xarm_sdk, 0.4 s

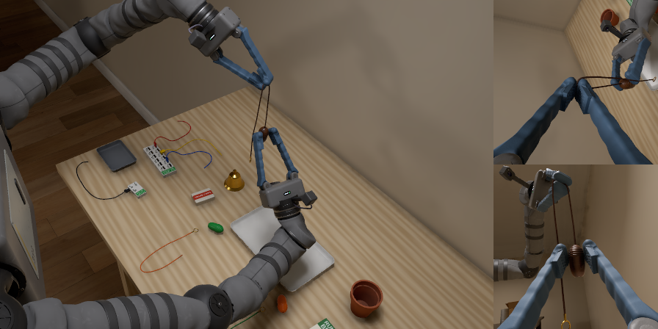R 627 105 1117, -5 69 72, 99 10 -3, 22. L 617 117 1265, 55 -58 -60, -48 36 -80, 0. Camera 231 -620 1830, 31 64 -70, 92 -39 5
right.set_servo_cartesian([626.6, 105.0, 1117.4, -2.0, -43.6, -82.6])
right.set_gripper_position(149)
left.set_servo_cartesian([616.8, 117.0, 1264.8, -126.8, -4.4, -133.0])
left.set_gripper_position(0)

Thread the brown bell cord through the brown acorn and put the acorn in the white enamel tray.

right.set_servo_cartesian([626.6, 104.2, 1117.4, -1.9, -44.5, -82.7])
right.set_gripper_position(9)
left.set_servo_cartesian([616.8, 116.9, 1256.8, -126.8, -4.4, -133.0])
